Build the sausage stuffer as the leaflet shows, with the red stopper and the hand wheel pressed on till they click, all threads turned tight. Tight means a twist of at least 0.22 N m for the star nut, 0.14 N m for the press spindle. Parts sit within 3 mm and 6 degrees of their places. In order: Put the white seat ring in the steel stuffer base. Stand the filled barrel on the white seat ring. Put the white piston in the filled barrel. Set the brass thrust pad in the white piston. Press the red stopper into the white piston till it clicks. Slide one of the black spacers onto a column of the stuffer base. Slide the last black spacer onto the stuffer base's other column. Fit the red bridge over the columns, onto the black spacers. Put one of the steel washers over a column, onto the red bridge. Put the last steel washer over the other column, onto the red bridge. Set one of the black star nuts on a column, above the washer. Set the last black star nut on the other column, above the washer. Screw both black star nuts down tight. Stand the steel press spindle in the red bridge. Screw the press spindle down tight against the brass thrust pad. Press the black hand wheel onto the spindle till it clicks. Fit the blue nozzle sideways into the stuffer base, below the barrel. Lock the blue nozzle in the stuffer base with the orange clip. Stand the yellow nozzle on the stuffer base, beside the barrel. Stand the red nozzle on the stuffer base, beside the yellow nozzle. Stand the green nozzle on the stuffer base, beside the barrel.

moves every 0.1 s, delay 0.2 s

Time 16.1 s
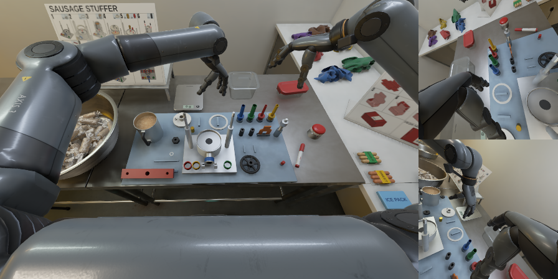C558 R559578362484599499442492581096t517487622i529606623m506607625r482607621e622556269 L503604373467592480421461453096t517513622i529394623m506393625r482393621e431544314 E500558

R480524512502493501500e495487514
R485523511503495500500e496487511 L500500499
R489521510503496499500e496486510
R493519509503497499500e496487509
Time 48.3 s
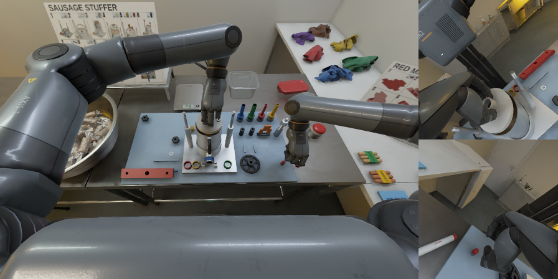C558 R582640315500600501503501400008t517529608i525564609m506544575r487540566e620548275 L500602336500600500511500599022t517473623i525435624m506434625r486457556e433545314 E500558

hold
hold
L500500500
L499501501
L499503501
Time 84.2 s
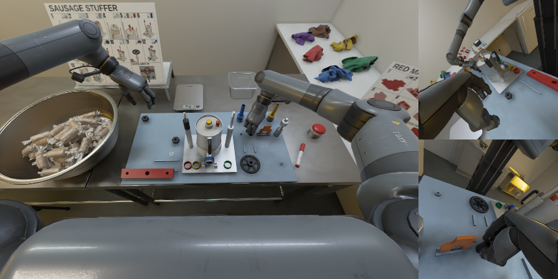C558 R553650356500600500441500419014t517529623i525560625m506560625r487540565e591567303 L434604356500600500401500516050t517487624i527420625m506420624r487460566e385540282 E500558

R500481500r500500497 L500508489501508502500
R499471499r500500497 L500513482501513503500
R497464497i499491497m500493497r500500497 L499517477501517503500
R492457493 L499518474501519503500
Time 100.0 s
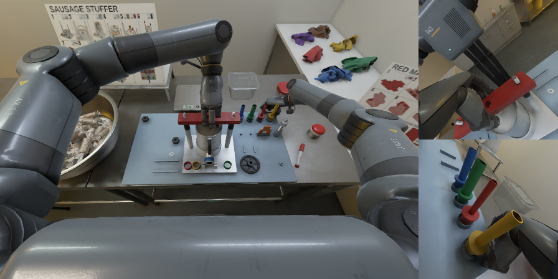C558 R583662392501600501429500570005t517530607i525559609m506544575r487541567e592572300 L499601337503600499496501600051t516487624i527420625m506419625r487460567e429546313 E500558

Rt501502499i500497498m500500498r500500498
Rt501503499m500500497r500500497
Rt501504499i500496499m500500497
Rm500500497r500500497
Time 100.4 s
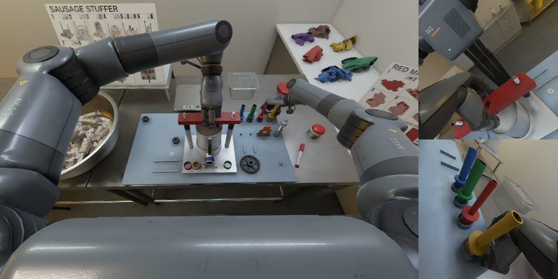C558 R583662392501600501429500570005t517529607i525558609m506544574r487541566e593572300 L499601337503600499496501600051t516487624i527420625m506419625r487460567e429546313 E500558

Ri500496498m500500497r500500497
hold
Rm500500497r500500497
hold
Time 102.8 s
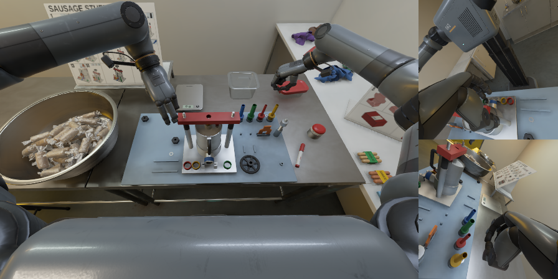C558 R578615387501600501405500532000t517539608i524551609m506544575r487540567e604550296 L464592332502600501443500582051t516487624i527420625m506419625r487460567e392537291 E500558

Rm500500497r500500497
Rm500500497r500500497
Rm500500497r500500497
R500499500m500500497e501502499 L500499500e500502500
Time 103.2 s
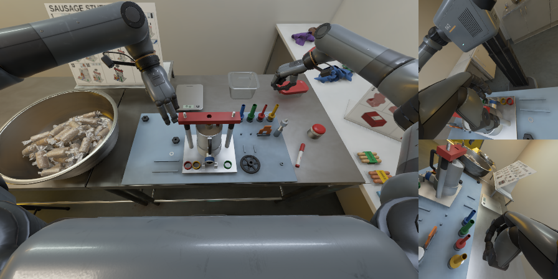C558 R578615387501600501405500532000t517539607i524550609m506544572r487540565e605550296 L464592332502600501444500583051t516487624i527420625m506419625r487460567e393537291 E500558

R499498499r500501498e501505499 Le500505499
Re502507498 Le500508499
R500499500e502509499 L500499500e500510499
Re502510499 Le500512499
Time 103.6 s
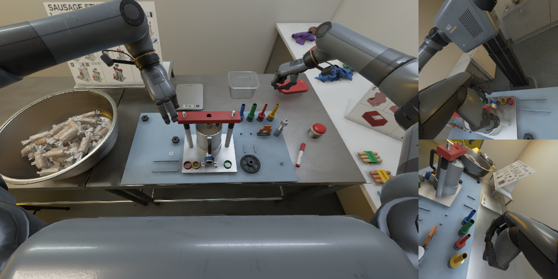C558 R578614387501600501405500532000t517539607i524550609m506544569r487541562e605549296 L464591333502600501444500583051t516487624i527420625m506419625r487460567e393536291 E500558

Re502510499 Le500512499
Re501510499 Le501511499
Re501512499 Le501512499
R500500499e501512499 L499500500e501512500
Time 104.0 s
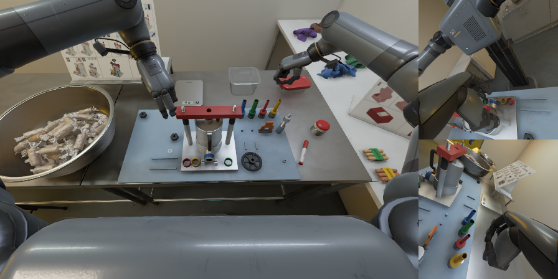C558 R578606387501600501405500532000t517539607i524550609m506544569r487541562e606547295 L464582332502600501444500583051t516487624i527420625m506419625r487460567e393534291 E500558

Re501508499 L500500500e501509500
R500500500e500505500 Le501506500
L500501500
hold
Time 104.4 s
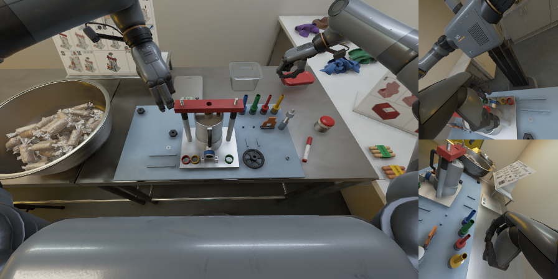C558 R578598387501600501405500532000t517539607i524550609m506544569r487541562e606543294 L464575332502600501444500583051t516487624i527420625m506419625r487460567e393531291 E500558

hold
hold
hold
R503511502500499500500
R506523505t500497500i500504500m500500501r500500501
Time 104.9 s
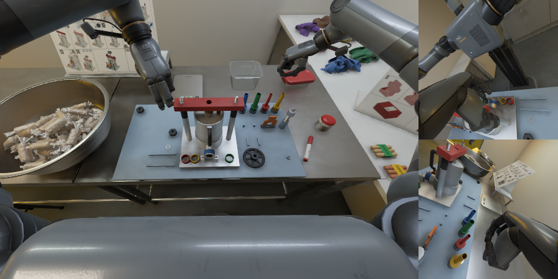C558 R578598387501600501405500532000t517539607i524550609m506544569r487541562e606543294 L464575333502600501444500583051t516487624i527420625m506419625r487460567e393531291 E500558

R506536508500498500500t500491501i501513501m500500504r500499504
R505545510500498500500t500486501i502517500m500500505r500499505
R503552509500498500500t500488501i501514500m500500504
R501552507500498500500 L500500500
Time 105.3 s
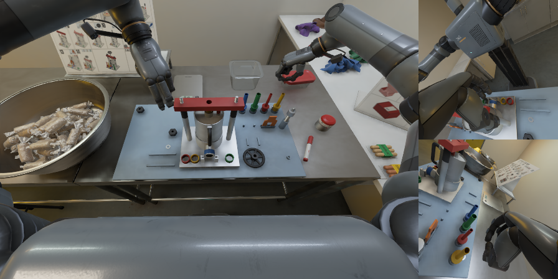C558 R581609390501600501405500530001t517533608i525558609m506544572r487541564e601550299 L464575333502600501444500583051t516487624i527420625m506419625r487460567e393531291 E500558

R499552501500497500500t500498499m500500501
R497547495
R497538492500498499500e492514500
R497525492e500508498
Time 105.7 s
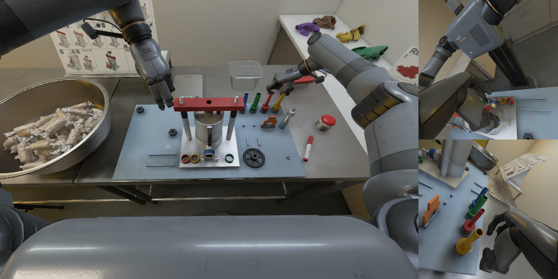C558 R581632391500600500404500526015t517524608i526569609m506544575r487540567e590561305 L464575332502600501444500583051t516487624i527420625m506419625r487460567e393531291 E500558

R498512496
hold
R500500500
hold
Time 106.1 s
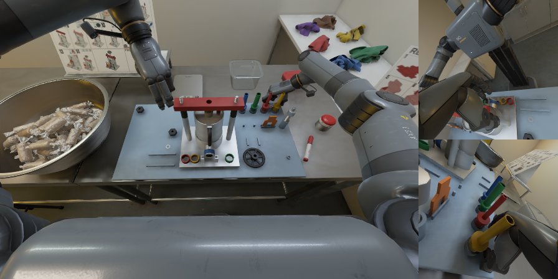C558 R579641388501600500403501525015t517524607i526569609m506544575r487540567e590563304 L464575333502600501444500583051t516487624i527420625m506419625r487460567e393531291 E500558

hold
R500504499
R500507499501500500500
R500508500
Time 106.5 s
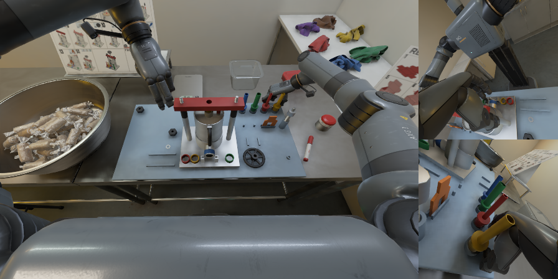C558 R580641388501600500403501525015t517524607i526569609m506544575r487540567e590564304 L464575333502600501444500583051t516487624i527420625m506419625r487460567e393531291 E500558

R500507500
R499505500
Rt500502500i500497500
Rt500505500i499496500
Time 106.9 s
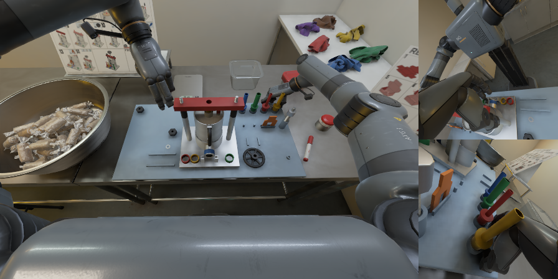C558 R580644388501600501403500525015t517524607i526569608m506544575r487540567e588565305 L464575333502600501444500583051t516487624i527420625m506419625r487460567e393531291 E500558

Ri499495500
Ri499495500
R500501500i499496500
Rt500501500i499495500
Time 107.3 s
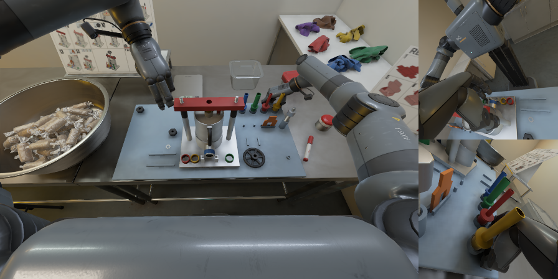C558 R579644388501600501403500525008t517529607i525564609m506544575r487540567e588565305 L464575333502600501444500583051t516487624i527420625m506419625r487460567e393531291 E500558

Rt500502500
Rt500503500i500496500
R500502500t500499500i500500501
Rt501501499i500498499m500500499r500500499
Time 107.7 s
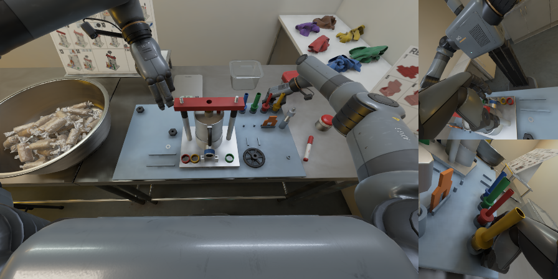C558 R580644388501600501403501525006t517530607i525560609m506544575r487540567e588565305 L464575333502600501444500583051t516487624i527420625m506419625r487460567e393531291 E500558

R500502500t501502499i500497498m500500497r500500497
R501501500
Rt500504499i499496499m500500497r500500497
Rm500500497r500500497
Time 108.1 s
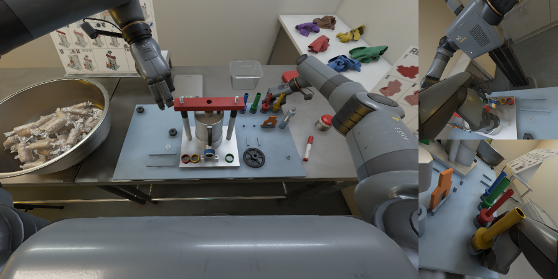C558 R580644388501600501403501525006t517529607i525560609m506544572r487540564e587565305 L464575333502600501444500583051t516487624i527420625m506419625r487460567e393531291 E500558

Rm500500497r500500497
L500499500
R500497500t501504499m500500497r500501497e498496501 L500495500e500495500
R500488500e498488501 L501487500e500487500
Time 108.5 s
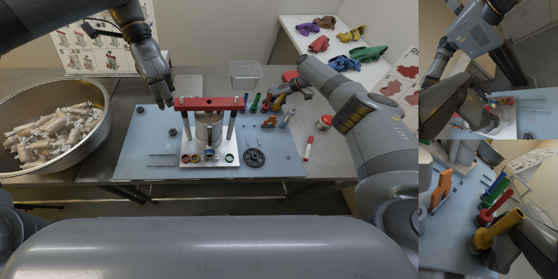C558 R580644389501600501403501525005t517530607i525559609m506544569r487540561e588565305 L464575333502600501444500583051t516487624i527420625m506419625r487460567e393531291 E500558

R500479500e499479501 L501479500e500479500
R500474499i500495498m500500498r500501499e503475499 L500474499e500476500
R500472499e505475498 L499473499e500475500
R499474499e503476499 L499474499e500476500
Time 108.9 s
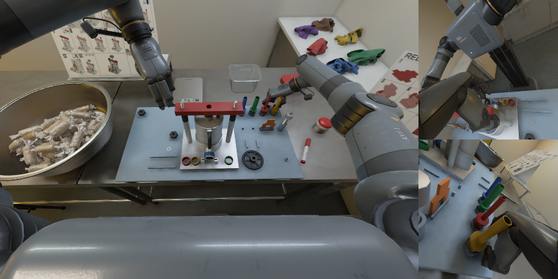C558 R580644388501600501403501525005t516530608i525559609m506544566r487542558e588565305 L464574332502600501444500583051t516487624i527420625m506419625r487460567e393531291 E500558

R500479500e497478501 L500480500e500478500
R500486500e494484503 L500487501e500483500
Re496493502
L500500500
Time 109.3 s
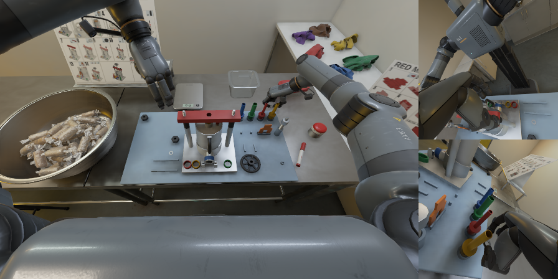C558 R580644389501600501403501525005t516529608i525559609m506544565r487542558e588566305 L464574333502600501444500583051t516487624i527420625m506419625r487460567e393532291 E500558

hold
hold
hold
R500490504
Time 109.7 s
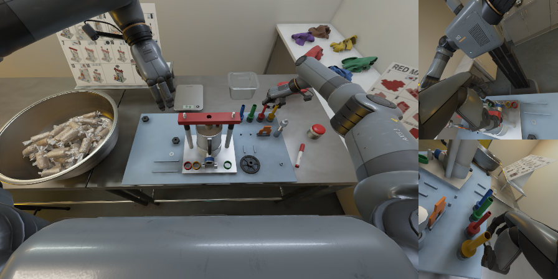C558 R580645388501600501403501525005t516529608i525559609m506544565r487542558e587566305 L464575333502600501444500583051t516487624i527420625m506419625r487460567e393531291 E500558

R499479507500499500500
R495467508500498500500
R492459506500496500500
R485455499500495500500
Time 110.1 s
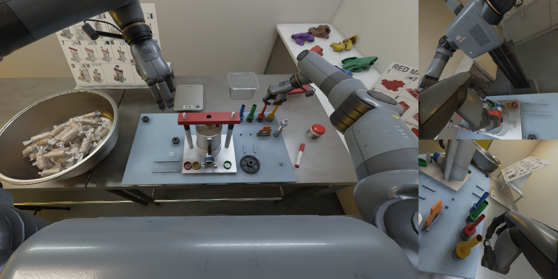C558 R579640390501600500403501524005t516529608i525559609m506544565r487542558e586564306 L464575333502600501444500583051t516487624i527420625m506419625r487460567e393531291 E500558

R478457490500495500500e532477485
R472462481500494500500
R468468475499494501500
R466472472499494501500
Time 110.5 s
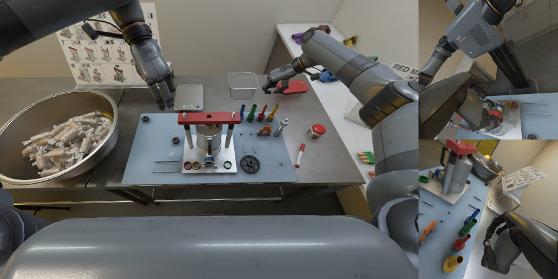C558 R570619388501600501401501516005t516529608i525559609m506544565r487542558e599553301 L464575333502600501444500583051t516487624i527420625m506419625r487460567e393531291 E500558

R466475470499494500500
R466478468500494500500
R466479468500494501500e512484488
R466480467499494501500
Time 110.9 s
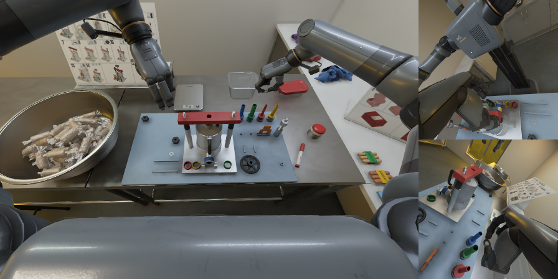C558 R556608375501600501400501508005t516529608i525559609m506544565r487542558e607547293 L464575333502600501444500583051t516487624i527420625m506419625r487460567e393531291 E500558

R466480466499494501500
R466482465500494500500
R466483465500494500500
R466485464499494501500
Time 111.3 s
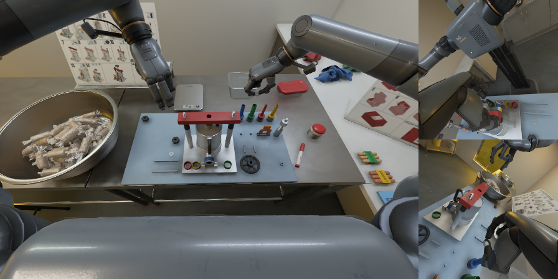C558 R543600363500600501400500500005t516529608i525559609m506544565r487542558e610542290 L464575333502600501444500583051t516487624i527420625m506419625r487460567e393531291 E500558

R467486465499494501500
R467489465500494500500e499492500
R470493468500495500500e499492500
R477501475499496500500t503505498i500496497
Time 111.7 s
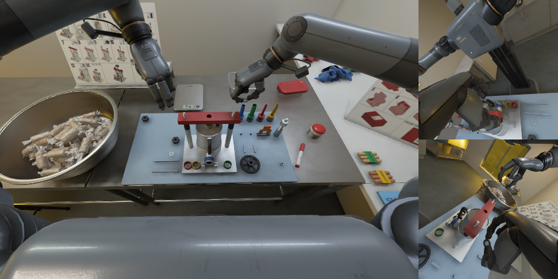C558 R527593345500600501401500490005t516529608i525559609m506544565r487542558e612538287 L464575333502600501444500583051t516487624i527420625m506419625r487460567e393531291 E500558

R485507484499497501500
R493507493
R499503498
hold
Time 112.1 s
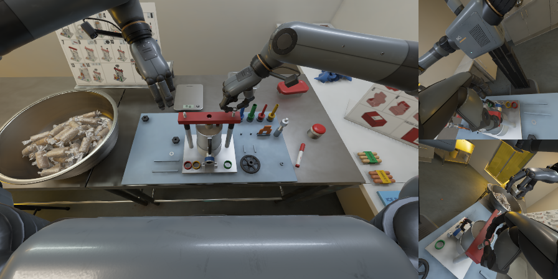C558 R519595338500600501401500486006t518529608i525559609m506544565r487542558e612538288 L464575333502600501444500583051t516487624i527420625m506419625r487460567e393531291 E500558

hold
hold
R500501501500500499500
R500502502
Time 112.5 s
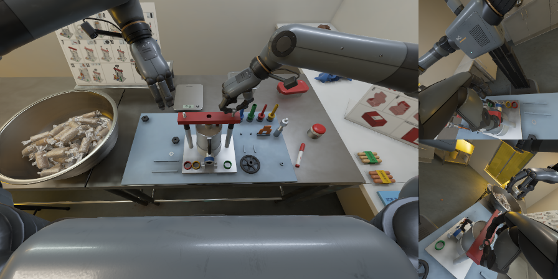C558 R519595338499600501401499486006t518529608i525559609m506544565r487542558e612538288 L464575333502600501444500583051t516487624i527420625m506419625r487460567e393531291 E500558

R500504501
R500505500501500500500t500505498
R500505499
R500504500
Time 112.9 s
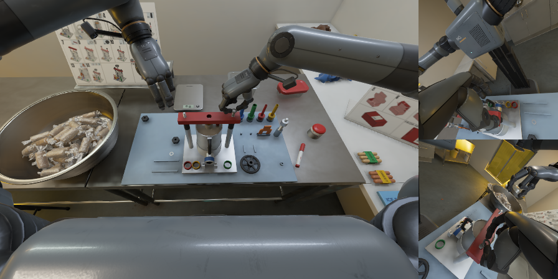C558 R520596338500600501401500486006t518529608i525559609m506544565r487542558e611538288 L464575333502600501444500583051t516487624i527420625m506419625r487460567e393531291 E500558

R500504500
R500505500
R500506500
R500506500
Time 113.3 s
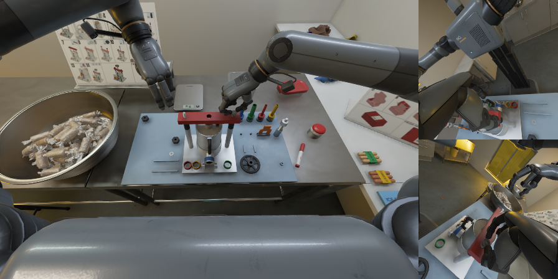C558 R520598338500600502401500486005t517530608i525559608m506544565r487542558e611539288 L464575333502600501444500583051t516487624i527420625m506419625r487460567e393531291 E500558

R500506499
R500505499t501504499i500497499
R500504500t500501500i500499500
R500503500t500499500i500501500
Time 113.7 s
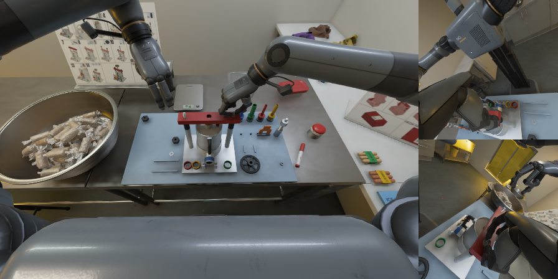C558 R519601338500600501401500486005t517530608i525559609m506544565r487542558e611540288 L464575333502600501444500583051t516487624i527420625m506419625r487460567e393531291 E500558

R500502500t500498500
Rt500497500i500503500
Rt500495500i501507500m500500503r500499503
Rt500498500m500500506r500499505
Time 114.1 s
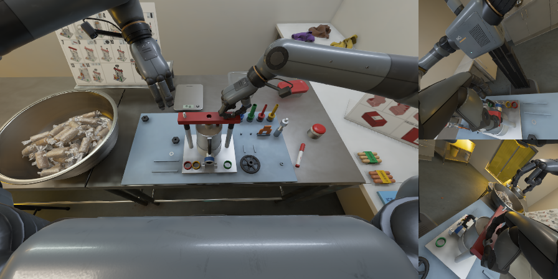C558 R519602338500600501401500486007t517528608i525560609m506544565r487542558e611541288 L464575333502600501444500583051t516487624i527420625m506419625r487460567e393531291 E500558

Rm500499507r500499506
R500499500m500500506r500499505
R500494500
R500488500r500500502
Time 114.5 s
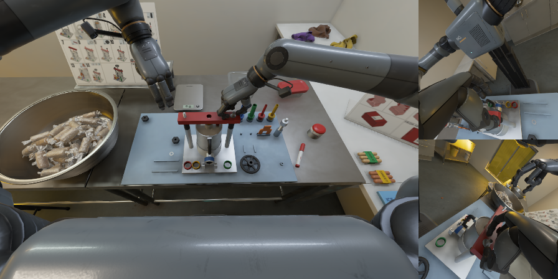C558 R519602338500600501401500486012t517526608i526566609m506543573r487541564e611541289 L464575333502600501444500583051t516487624i527420625m506419625r487460567e393531291 E500558

R500486500m500500501r500500501
R500487499r500500501
R500492499
R500497500
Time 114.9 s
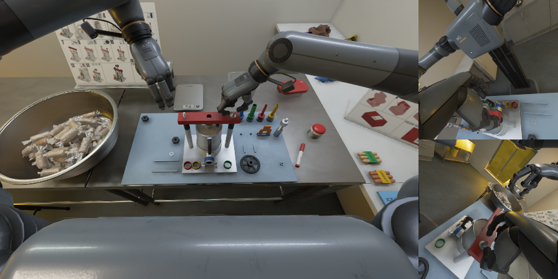C558 R520596338500600502401500486012t517526608i526566609m506544574r487540566e612539288 L464575333502600501444500583051t516487624i527420625m506419625r487460567e393531291 E500558

hold
hold
B499500500
B491500500
